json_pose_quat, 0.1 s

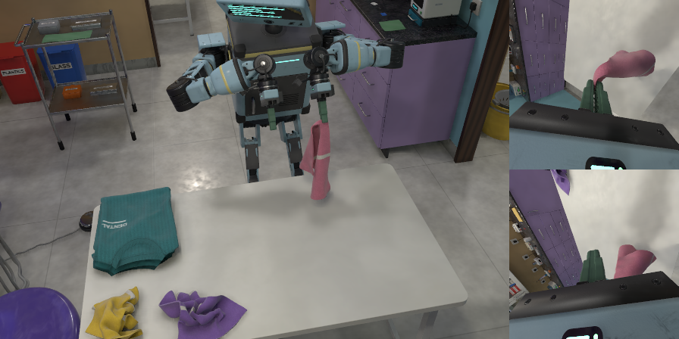R 522 -100 1188, 58 -1 -82, -82 0 -58, 0. L 519 80 1186, 57 1 -82, -82 0 -57, 4. Base. Camera 1860 -360 2172, -75 11 -65, 18 98 -5
{"right": {"position": [0.522, -0.100, 1.188], "rotation": [0.212, -0.673, 0.675, -0.216], "gripper": 0.000}, "left": {"position": [0.519, 0.080, 1.186], "rotation": [0.214, -0.676, 0.673, -0.210], "gripper": 0.004}, "base": [0.000, 0.000, 0.000]}

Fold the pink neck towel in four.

{"right": {"position": [0.522, -0.101, 1.188]}, "left": {"position": [0.519, 0.079, 1.186], "rotation": [0.215, -0.675, 0.674, -0.210], "gripper": 0.000}, "base": [-0.001, 0.012, -0.009]}
